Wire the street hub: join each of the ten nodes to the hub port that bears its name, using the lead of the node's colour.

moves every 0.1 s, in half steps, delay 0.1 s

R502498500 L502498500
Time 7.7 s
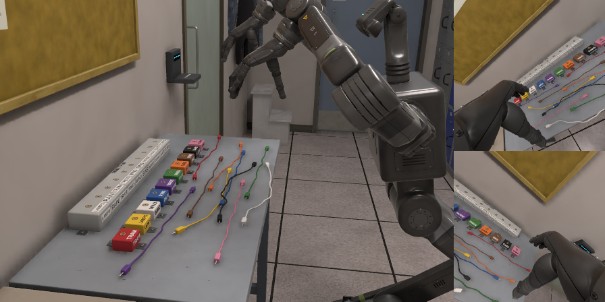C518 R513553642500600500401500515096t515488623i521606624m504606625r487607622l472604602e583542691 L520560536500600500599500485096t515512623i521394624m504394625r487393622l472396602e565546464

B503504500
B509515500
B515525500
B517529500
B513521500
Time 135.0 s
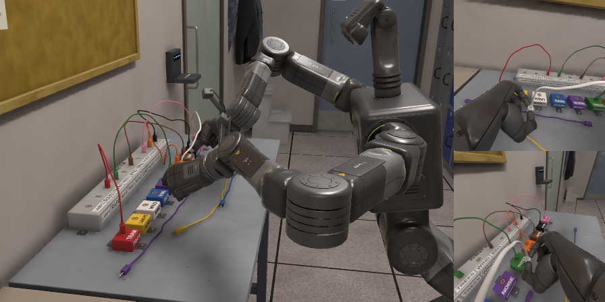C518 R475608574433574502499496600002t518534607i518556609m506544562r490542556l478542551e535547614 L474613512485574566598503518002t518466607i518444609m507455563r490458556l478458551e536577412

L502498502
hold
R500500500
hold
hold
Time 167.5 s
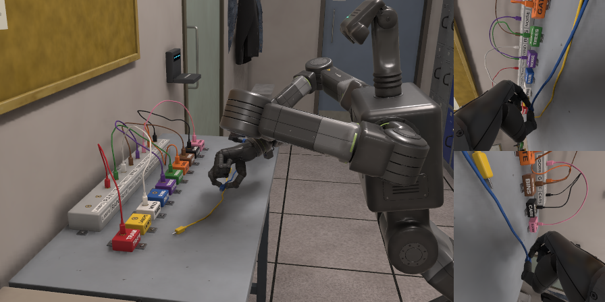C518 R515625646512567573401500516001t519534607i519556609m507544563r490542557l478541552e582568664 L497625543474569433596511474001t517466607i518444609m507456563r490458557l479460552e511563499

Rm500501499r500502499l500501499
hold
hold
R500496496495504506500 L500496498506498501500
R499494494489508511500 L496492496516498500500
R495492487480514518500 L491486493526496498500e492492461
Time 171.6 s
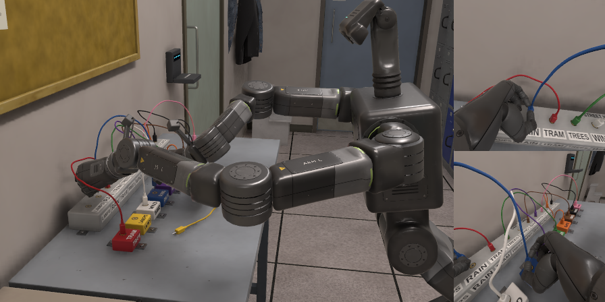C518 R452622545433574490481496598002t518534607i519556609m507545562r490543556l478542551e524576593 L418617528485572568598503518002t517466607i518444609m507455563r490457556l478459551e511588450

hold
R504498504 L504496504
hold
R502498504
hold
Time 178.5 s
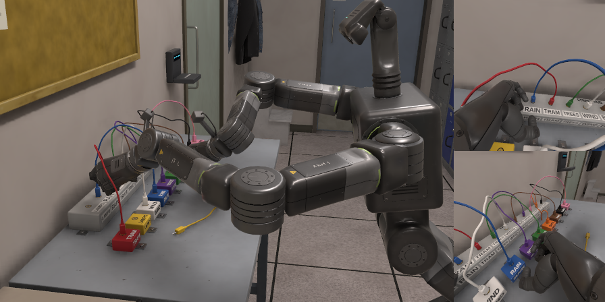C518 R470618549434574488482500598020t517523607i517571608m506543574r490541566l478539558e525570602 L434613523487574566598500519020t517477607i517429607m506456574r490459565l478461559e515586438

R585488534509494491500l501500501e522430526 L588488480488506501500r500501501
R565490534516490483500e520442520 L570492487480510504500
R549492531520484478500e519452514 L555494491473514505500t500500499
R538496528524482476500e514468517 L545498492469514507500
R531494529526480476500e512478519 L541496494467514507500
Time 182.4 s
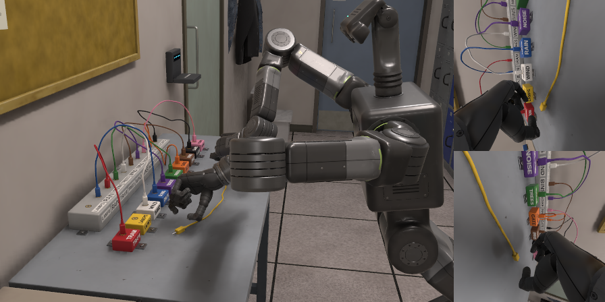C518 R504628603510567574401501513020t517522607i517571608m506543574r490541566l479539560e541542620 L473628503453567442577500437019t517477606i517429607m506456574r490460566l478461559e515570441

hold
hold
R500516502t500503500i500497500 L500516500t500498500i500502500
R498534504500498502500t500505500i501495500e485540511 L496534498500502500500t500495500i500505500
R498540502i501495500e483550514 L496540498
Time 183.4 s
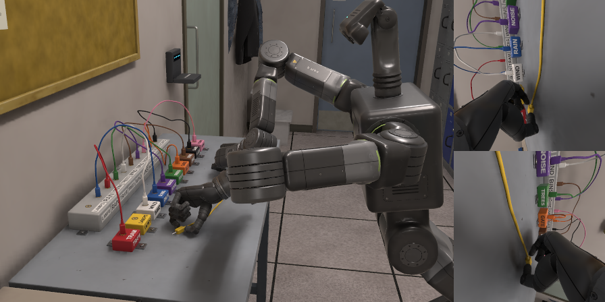C518 R503637603509567574401500513008t517529607i518561608m506543574r490541566l479539560e537551622 L472637503452567443577500436009t517471606i518438608m506457574r490460566l478461559e514575441

Rt501504500i501495500 Lt500497500i500505500
Rt500504499i501495499 L502498500t500497500i500505500
Rt500504499i501495499 Lt500496500i500505500
Rt500502498i500496498 Li500503500
Rt501510494i502489493m500500498r500500497l500500498 Lt501494497i501507496m500500499r500500499l501500499
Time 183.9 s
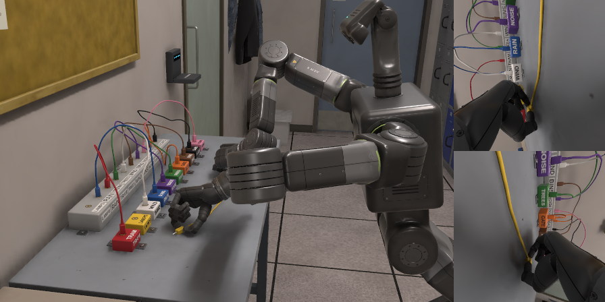C518 R503637603509567574401500513002t518533607i519557608m506543574r490541566l479539560e537551622 L472637503452567443577500436002t517467607i518443609m506457574r490460566l478461559e514576441

Rt502518490i503483488m500500497 Lt502487492i503514490m500500497r500500497l501500497
Rt502519488i504481486m500500497r500500497l501500497 Lt503481488i505519485
Rt503521488i504479485m500500497r500500497 Lm500500497r500500497l501500497
Rm500500497l501501498 Lt502479488i504521485m500500497r500500497l501500498
R502494500496500502500m500500497r500500497l500500498 L500484500504498498500m500500497l501500498
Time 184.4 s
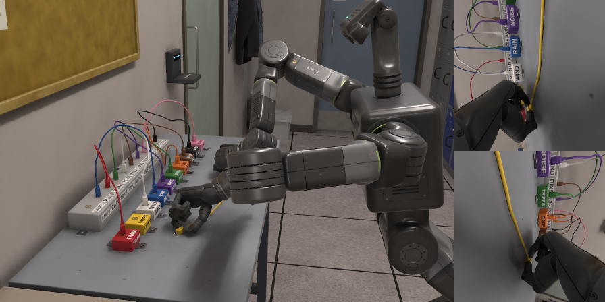C518 R503637603509567574401500513001t518534607i519556609m506543570r490540562l479539556e537551622 L472637503452567443577500436001t518466606i518443608m506456571r490460563l479461556e514576441

R500484500489504505500m500500497l500500498 L500458500511496495500i505521485m500500497r500500497l500500498
R497472494481508510500t502521486m500500497r500501497l500500498 L496426500521494494500e519462472
R493460485472510515500 L490398501529490491500t503479487m500500497r500499497l500500498e526450462
R486454475468512519500m500500497r500501497l500501498 L482388500535488489500e527456466
R477454464466514519500 L476394502535488487500i505521484m500500497r500499498l500499498e525466470
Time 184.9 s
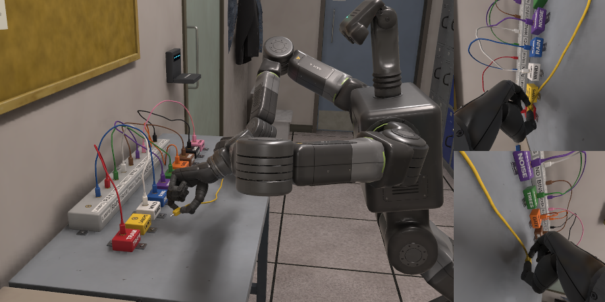C518 R502632601507578562402494518001t519533607i518556609m506543566r490541559l479540553e541549627 L471622503459578452580506441001t517466607i518443609m506456566r490460559l479461553e518569436

R471456451466514519500 L468408503537488487500e520478476
R466456440466514519500m500501499r500501499l500501499 L460418502537486487500e516480483
R460460432466512519500 L457432504537486487500m500499499r499499499l500499499
R455462425466512519500 L453442506537488489500
R451464419464514519500 L449452505537488489500
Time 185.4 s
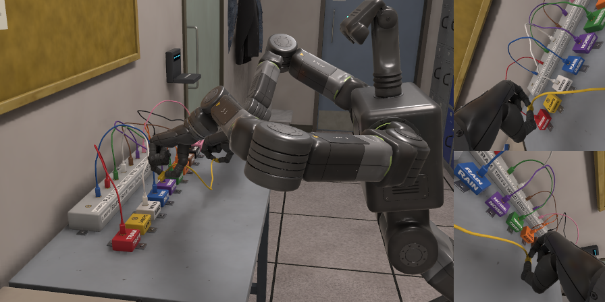C518 R492622586498593536407485533001t519534607i518556609m506544563r490542557l478541551e543547628 L462602505473593476587513453001t517466607i518443609m506456563r490459557l478459551e522563430

R450466411464514519500 L445462505537488489500m500499499r500498499l500499500
R449470407466514519500 L443470507537486487500
R447472407466512519500 L441480508537486489500
R445476404466512519500 L441490508537488489500
R445478404466512521500 L441496508537488489500e489516513
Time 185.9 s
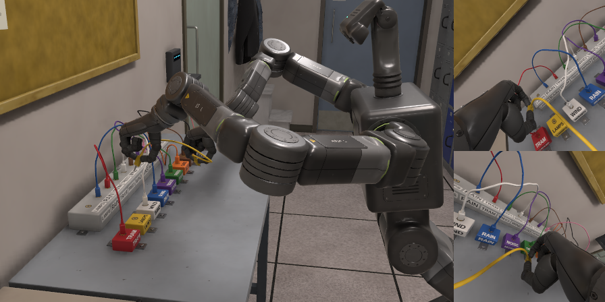C518 R478615562485599508414483549002t519534607i518556609m506544563r490542557l478542551e536549618 L447594508485599506594516469002t517466607i518443609m506455562r490457556l478458551e521565432

R447482405466514521500 L443502509535488489500
R447486405464514521500 L443508509535486489500
R447490407464512519500 L443518509537488489500
R448496411466512519500 L445522507537488489500
R450500413466514521500t500521487i505479484m500501499r500501499 L447528507537486489500
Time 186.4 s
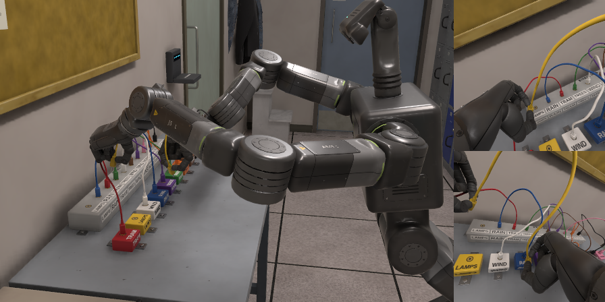C518 R462611536469593482423487563002t519534607i518556609m506544563r490542557l478542551e529555602 L432597511493593536598514484002t517466607i518443609m506455562r490457556l478458551e517570436

R456504417466514521500e482550440 L451530507537486487500
R459508426466512521500e482572452 L457534508537486487500
R464514434464512519500t502522486i505478484e484584456 L461538506537486489500
R466524440470512515500e491582451 L465546507531490493500
R469530445483508510500e498570442 L467552507518494496500
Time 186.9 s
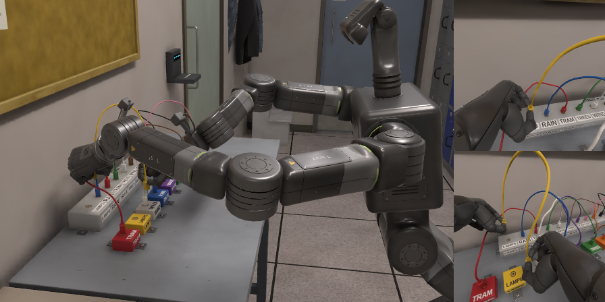C518 R450614516451578461433495574002t517534607i518556609m506545562r490543556l478542551e524569588 L420606513497577563600505499002t517466607i518443609m506455562r490457556l478458551e514581442

R476534456493502507500e501552446 L475552506
R487536473498500504500 L487546505
R495526489 L496532504500498500500
R502512498
hold
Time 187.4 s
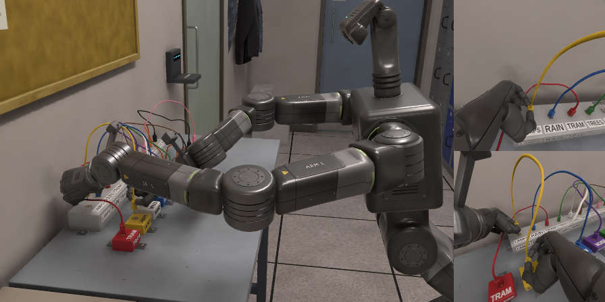C518 R445622507447574458435497576002t517534607i519556609m506545562r490543556l478542551e524581578 L415617514497574567600503501002t517466607i518443609m506455562r490457556l478458551e512589447

L504496502
hold
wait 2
R502496504
L506496505
hold
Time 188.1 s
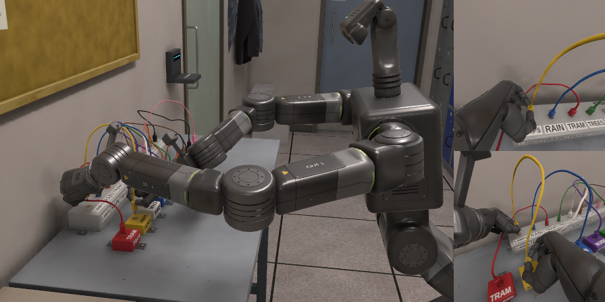C518 R445622507447574458435496576002t517534607i519556609m506545562r490543556l478542551e524581578 L415617515497574567600503501002t517466607i518443609m506455562r490457556l478458551e512589447

hold
hold
R502504502t503524484i505476482 L500506500t504477485i505523483
R502512502500500498500t504525483i506476480 L500514498t504476484i506524482
R502518502 L502520500i506524481
R502518502i506475480 L502518502t504475483
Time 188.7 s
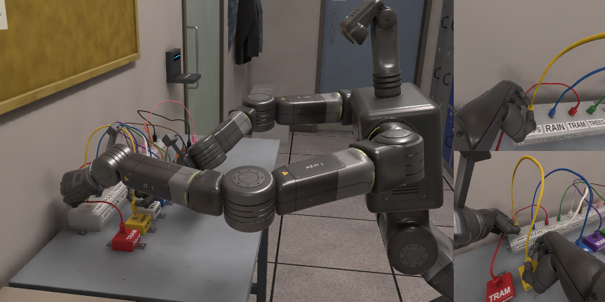C518 R445623508448574458435497576002t517534607i519556610m506545562r490543556l478542551e524582578 L415619514497574567600503501002t517466607i519444609m506455562r490457556l478458551e512589447

R502518502 L502518502
R502520502 L502518502
R502516500 L502516500
hold
hold
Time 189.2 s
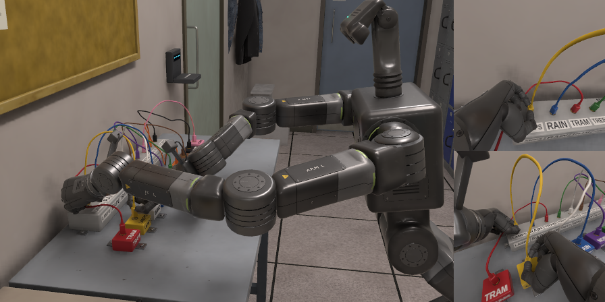C518 R445627508447574458435497576002t519534607i518556610m506545562r490543556l478542551e524584578 L415622514496574567600504501002t517466607i518444609m506455562r490457556l478458551e512592448

hold
hold
hold
L502508502
hold
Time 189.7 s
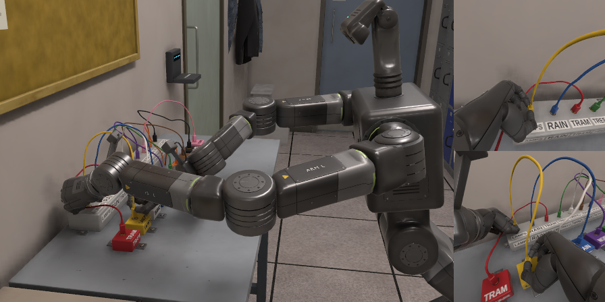C518 R445627508448574458435497576002t519534607i518556610m506545562r490543556l478542551e524584577 L415622514496574568600504501002t518466607i518444609m506455562r490457556l478458551e512592448

hold
hold
R502500500t500520488i504480486 L502504502i506524481
R502498500t500507497i502492496 L502500502t502481488i504518486m500501503r500501502l500501501
R502494498t500499500i500501500 L504494504498502498500t500493496i501505494m500501506r500501504l501501503
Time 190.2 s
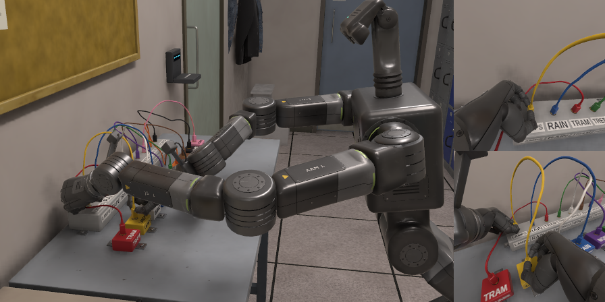C518 R445627508448574458435497576002t519534607i519556610m506545562r490543556l478542551e524584577 L415622514497574567600504501002t518466607i518444609m506455562r490457556l478458551e512592448

R500488498498500500500t500498500 L504488504t500502501i500495498m500502508r500503507l501503506
R500478498496500498500t500498500i499502500 L503476508500500496500t500504501i499493498m500501505r500502508l501502507
R500470498494500497500t500497500i499502500 L503464508500498496500t500505501i499493499m500500503e493476509
R502476498t500495500i499507499m500499502r500499501l500499501 L505472509t500503499i499496500m500500502r500500502e495480508
Rt499498500i499506499m500499506r500499502l500499504 Lt500500499i500499501m500500502r500500501l500500501
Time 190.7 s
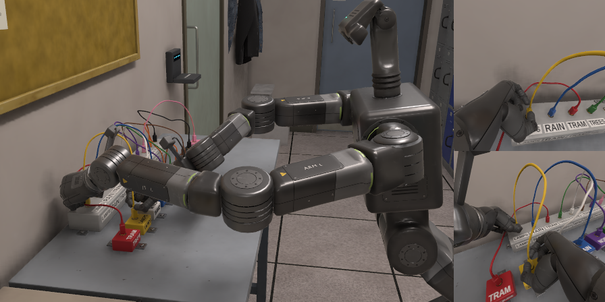C518 R444624507449574457435499576006t519531607i518558610m506545562r490543556l478542551e524582577 L415619515499574567600501501007t518469607i518437607m506457570r490460565l479461558e511589449

Rt499501499r500498506l500499503 Lm500500502
R500498502i500500499m500500506r500499504l501498504 Lm500500502
Rm500500506r500497504l501499504 Li500501500m500500502
Rr500498503l501499504
R504498502t500505500i501494500m500500504r500500505l500500503 Lt500496500i501505500
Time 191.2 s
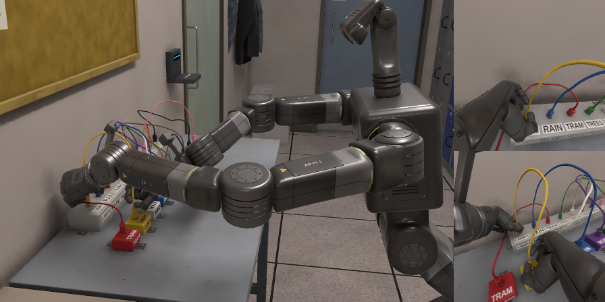C518 R444623507449574456435500576008t518530606i518563608m506544571r490540561l478539556e524582577 L415618516499574567600500501008t518470606i518436608m506457573r490460566l478461559e511588449

R502500502 L504500500
R502502502i501495500 L502502500t500496500i500505500
R502502500 L502502500i500503500
R502504500t500501500 L502504502t500498500
R502510502t500501500 L502508502t500498500
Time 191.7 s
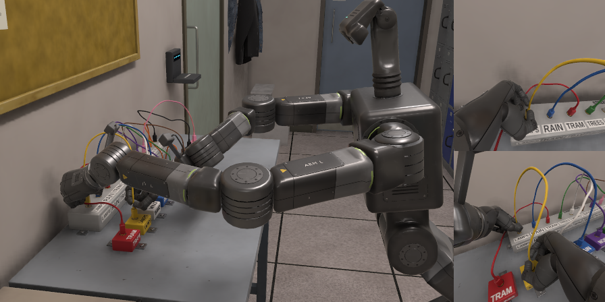C518 R444624507449574456435500576001t518535606i519558608m506544574r490540566l478539559e524582577 L415619516499574567600500501001t518465607i518442608m506457574r490460566l478461559e511588449

R500516504t500502500 L502516502t500501499i500502499
R500520504t500500499i500497498m500500499r500500499 L500528502t500497498i501506497m500500498r500499498l500499499
R498524504t500503498i501493497m500500497r500500497l501500498 L500536502t500494496i502509495m500500497r500500497l501500497
R498530502t499505497i501492497 L500540500m500500497l501499497
R498530500m500500497r500500497l501501497 L500540500m500500497r500500497
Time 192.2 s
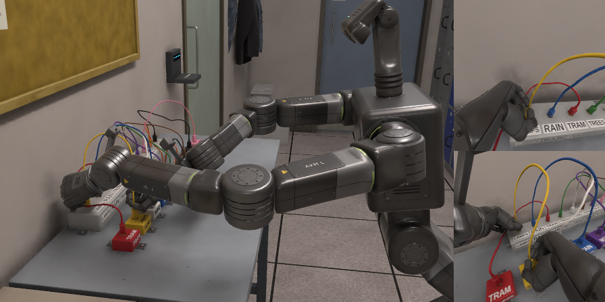C518 R444626507448573456435500576000t520537605i519555606m506544573r490540565l478539559e524584577 L415620516498574568600502501000t520464604i519445606m506457572r490459564l478461558e511590450

Rm500500497r500500497 Lm500500497r500500497l501499498
R498526500m500500497l501500498 L498532502496502496500i500506498m500500497l500500498
Rm500500497r500500497l500500498 Lm500500497r500500497l500500498
hold
Ri501495499m500500497r500500497l500500498 Lm500500497r500499497l500499498
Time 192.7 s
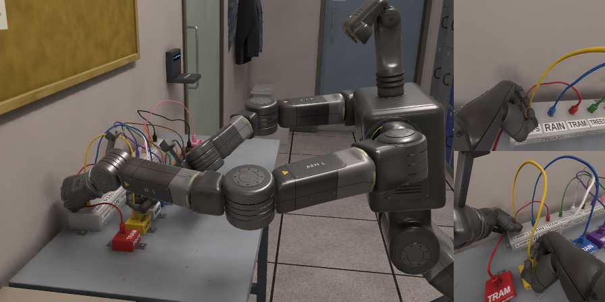C518 R444626507448573456435499576000t520536604i519554605m507544568r491540561l479540555e524585576 L415622516498574568600502501000t521464604i520446605m506457568r490460560l479460554e511591451

Rt498506499m500500497l500501498
R500520500t498507498i501494498m500500497r499501498l500501498 L500524500
R502510500i501493498m500500497r499501498l500501498 L502512500t498493498i501506499m500499498r500499498l500499498
R502500502m500501498 L502500500
R502490502t498508497r500501499l500501499 L502492500
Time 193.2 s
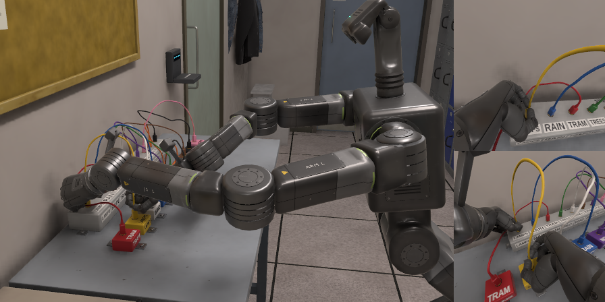C518 R444626507448574456435499576000t521536604i520554605m507544564r490541557l479541552e524584577 L415622516499574567600501500000t521464604i519446605m507456564r490459557l478459552e511591451

R502488502i500493497 L502490502t498492497i501507497m500499499r499498499
L504490502t499491497i501507497
Rr500502499
Rt500509496i501492496
Lt500490496i500507496
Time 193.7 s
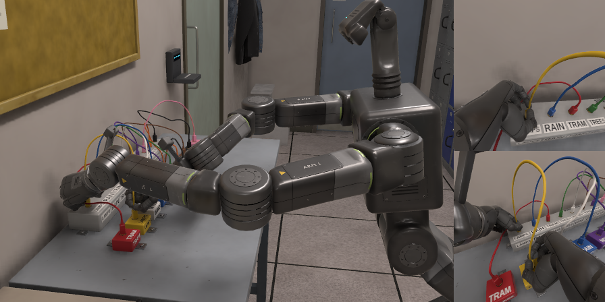C518 R444626507449574456435500576000t518536605i519553607m507545563r490542556l478542551e524583577 L415621516500574567600500500000t519464606i520448607m506455563r490457555l478458551e511590450

Ri501491495
Rt501510495 Li501508495
L502496500t501490495
Rt501511495
Ri496494496
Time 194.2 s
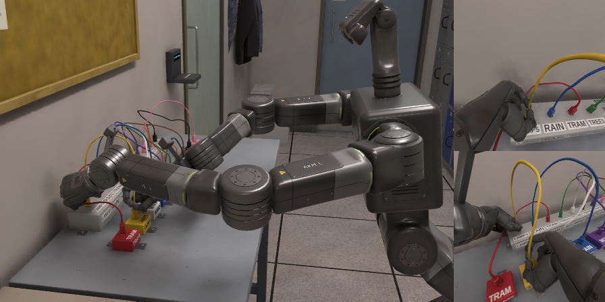C518 R444625507449574456435500576000t518537606i524550607m507545563r490543556l478542551e524583577 L415620516500574567600500500000t518464606i519447608m507455563r490457555l478458551e511589450

hold
hold
hold
hold
R502500502t501510495i496495496r500500501 L502500500t501491496i502507496m500500501r500500501
R502502502t500501500i495504499m500499504r500498504l501498502 L502502500t500499499i500498498m500500503r500501502l501502502
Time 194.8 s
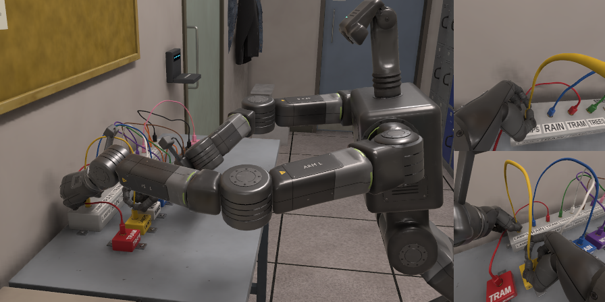C518 R444625507449574456435500576000t518537606i524550607m507545563r490543556l478542551e524583577 L415620516500574567600500500000t518464606i519448608m507455563r490457556l478458551e511590450

R504502504t499490500i495515500m500499506r500497508l501498506 Lt499509501i498486500m500502508r500501505l500501504
R505498507t500487501i498519500m500498508r500498505l501498507 L502496498t499513500i496482500m500501507r500502506l501502508
R513486513t499486501i497516500m500499508l500499505 L505476490t499514500i497485501m500500506r500501504
R523474516t500491501i498508500m500500506r500500502l500499503 L512450483t499509500i498492500m500500505
R536466526t500497499i499502500l500500502 L518418480t499503500i499496500r500500502e509460473
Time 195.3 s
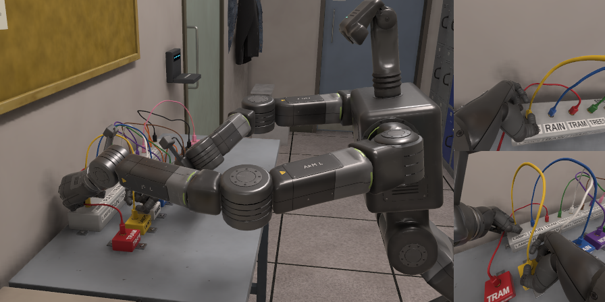C518 R445625508449574456435500576016t517525607i518569608m507543571r490540562l479539558e524583579 L415620515500574567600500500016t517475606i517431607m506456571r490459562l479461558e511589449

R545466532r500500502 L522400478i500499500l500500501e507450473
R549468537t500501499r500500502 L526392478t500499500r500500502e508450475
R551470539500500498500 L530396479r500500502e510456477
R552468543 L536396477500500500500e517456471
R556468548 L546400476r500501501e524462464
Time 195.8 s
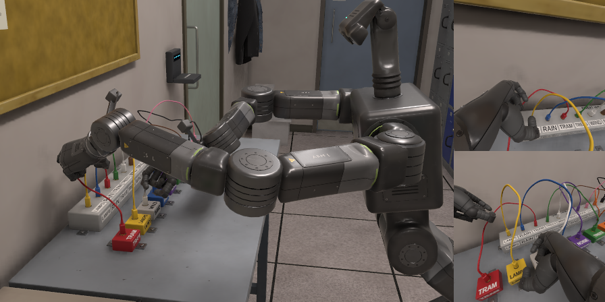C518 R455617516449574456435500576020t517522606i517571608m507543575r490540565l479539560e524578591 L420596509500574567600500501020t517478606i517428607m506456574r490459564l478461560e514578442

R557466552 L559408471r500501501e526466456
R559462556502500502500 L569418468500500502500e537472445
R561458560 L582432466
R560456564 L592448463
R558458566e522486566 L596470459
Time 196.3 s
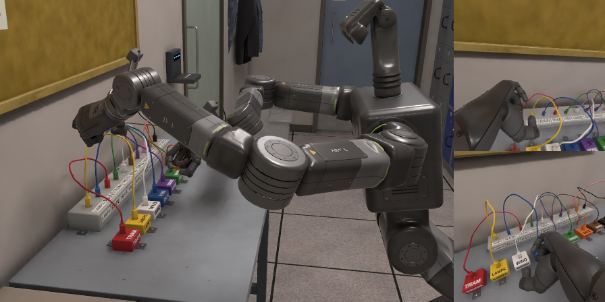C518 R469608529448574457435499576020t517522606i517571608m507543575r490540566l479539560e527572607 L435575501498574567600501501020t517477606i517428607m506456574r490460566l479461560e522569429

R554460567502500500500 L601484457500502500500
R548464565 L600504459
R544468561 L600518461500502502500
R539476554 L596538465
R534484545500500502500 L587550468
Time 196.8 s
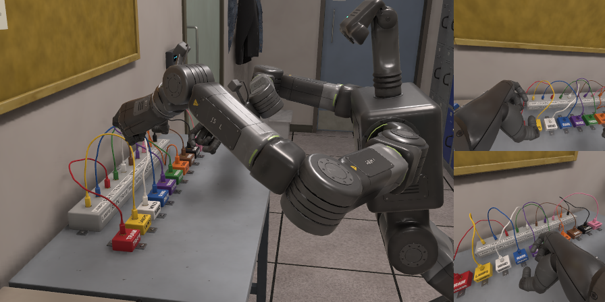C518 R483599545448574457435498576020t517522606i517571608m507543575r490540566l479539560e533568623 L459573490497574567600502501020t517477606i517428607m506456574r490460566l479461560e539572411

R525494535 L571560477
R516504524502500500500 L554560485502502500500
R509510515 L535552491
R505512507 L523538494500500500500
L510518499
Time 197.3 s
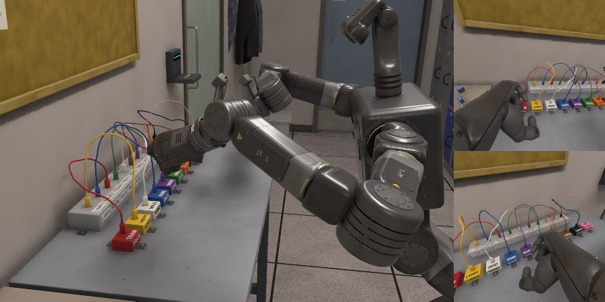C518 R488598553448574458435497576020t517522606i517571608m507543575r490540566l479539560e538567631 L476586484497574568600503501020t517477606i517428607m506456574r490460566l479461560e556577400

R502500502 L506506503
hold
hold
hold
hold
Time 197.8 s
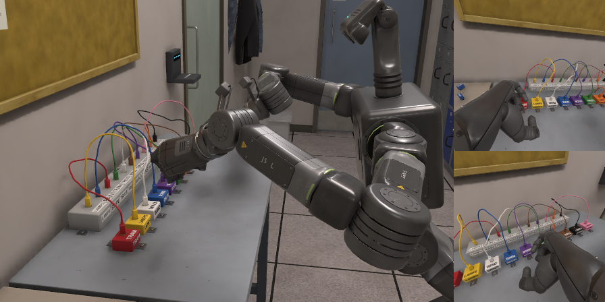C518 R488599553448574458435497576020t517522606i517571608m507543575r490540566l479539560e538568631 L477589484497574567600503501020t517477606i517428607m506456574r490460566l479461560e558578400

hold
hold
hold
hold
hold
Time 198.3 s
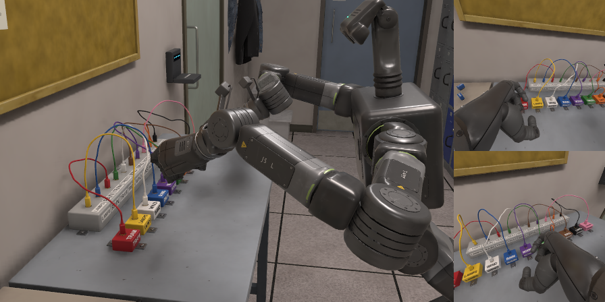C518 R488599553448574458435497576020t517522606i517571608m507543575r490540566l479539560e538568631 L477589484497574567600503501020t517477606i517428607m506456574r490460566l479461560e558578400

done
